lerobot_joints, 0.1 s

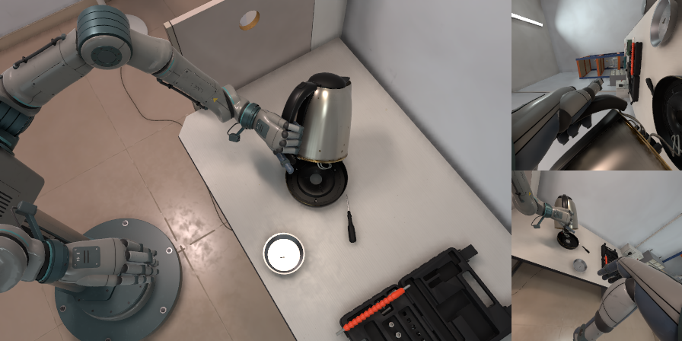R joints 147 39 64 124 85 65 -143, 433 1 329, 0 0 -100, 89 46 0, 93, tips 15 -10 122, 21 103 119, 4 105 123, -13 105 119, -28 101 98. L joints 125 28 -15 92 -70 77 -54, 672 411 163, 86 31 -41, -49 74 -46, 0, tips 66 -96 78, 21 -34 72, 5 -28 60, -11 -27 59, -28 -39 71. Torso joints 762. Camera 757 -51 1079, -18 36 -92, 95 32 -6
{"right_j1.pos": 146.7, "right_j2.pos": 39.3, "right_j3.pos": 63.6, "right_j4.pos": 123.7, "right_j5.pos": 85.2, "right_j6.pos": 64.8, "right_j7.pos": -143.3, "right_grip.pos": 100, "right_thumb_x.pos": 14.8, "right_thumb_y.pos": -9.7, "right_thumb_z.pos": 122.0, "right_index_x.pos": 21.3, "right_index_y.pos": 103.4, "right_index_z.pos": 119.1, "right_middle_x.pos": 3.9, "right_middle_y.pos": 105.1, "right_middle_z.pos": 122.9, "right_ring_x.pos": -12.6, "right_ring_y.pos": 105.4, "right_ring_z.pos": 119.5, "right_little_x.pos": -28.4, "right_little_y.pos": 101.5, "right_little_z.pos": 98.4, "left_j1.pos": 125.4, "left_j2.pos": 27.9, "left_j3.pos": -15.5, "left_j4.pos": 92.2, "left_j5.pos": -70.2, "left_j6.pos": 77.0, "left_j7.pos": -54.2, "left_grip.pos": 0, "left_thumb_x.pos": 65.6, "left_thumb_y.pos": -95.9, "left_thumb_z.pos": 78.5, "left_index_x.pos": 21.0, "left_index_y.pos": -33.6, "left_index_z.pos": 71.6, "left_middle_x.pos": 5.1, "left_middle_y.pos": -28.1, "left_middle_z.pos": 60.3, "left_ring_x.pos": -10.7, "left_ring_y.pos": -27.1, "left_ring_z.pos": 59.1, "left_little_x.pos": -28.1, "left_little_y.pos": -39.4, "left_little_z.pos": 70.7, "t1.pos": 761.7}

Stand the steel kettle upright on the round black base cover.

{"right_j1.pos": 146.8, "right_j2.pos": 39.5, "right_j3.pos": 63.6, "right_j4.pos": 123.9, "right_j5.pos": 85.1, "right_j6.pos": 64.8, "right_j7.pos": -143.2, "right_grip.pos": 100, "right_thumb_x.pos": 14.8, "right_thumb_y.pos": -9.7, "right_thumb_z.pos": 122.0, "right_index_x.pos": 21.3, "right_index_y.pos": 103.4, "right_index_z.pos": 119.1, "right_middle_x.pos": 3.9, "right_middle_y.pos": 105.1, "right_middle_z.pos": 122.9, "right_ring_x.pos": -12.6, "right_ring_y.pos": 105.3, "right_ring_z.pos": 119.5, "right_little_x.pos": -28.4, "right_little_y.pos": 101.5, "right_little_z.pos": 98.4, "left_j1.pos": 123.3, "left_j2.pos": 26.2, "left_j3.pos": -15.8, "left_j4.pos": 92.0, "left_j5.pos": -74.1, "left_j6.pos": 79.7, "left_j7.pos": -62.4, "left_grip.pos": 0, "left_thumb_x.pos": 64.4, "left_thumb_y.pos": -95.6, "left_thumb_z.pos": 79.8, "left_index_x.pos": 21.3, "left_index_y.pos": -34.0, "left_index_z.pos": 66.5, "left_middle_x.pos": 5.1, "left_middle_y.pos": -29.3, "left_middle_z.pos": 55.8, "left_ring_x.pos": -11.1, "left_ring_y.pos": -28.5, "left_ring_z.pos": 56.1, "left_little_x.pos": -28.1, "left_little_y.pos": -39.4, "left_little_z.pos": 69.6, "t1.pos": 761.9}
